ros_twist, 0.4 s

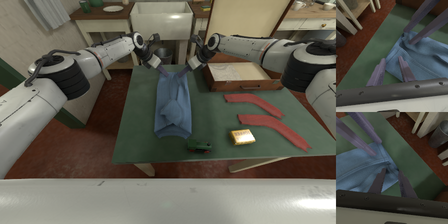R 723 -87 22, 38 43 -82, 75 -66 0, 39. L 728 23 23, 36 -45 -82, -78 -62 0, 40. Base. Head 0 55. Camera 142 0 444, 57 0 -82, 0 -100 0

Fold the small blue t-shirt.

right_twist: {linear: {x: 0.000, y: 0.001, z: -0.009}, angular: {x: 0.00, y: 0.00, z: 0.00}}
right_gripper: {position: 0.039}
left_twist: {linear: {x: 0.000, y: 0.000, z: -0.009}, angular: {x: 0.00, y: 0.00, z: 0.00}}
left_gripper: {position: 0.040}
cmd_vel: {linear: {x: 0.000, y: 0.000}, angular: {z: 0.000}}
head: {pan: 0.00, tilt: 0.00}
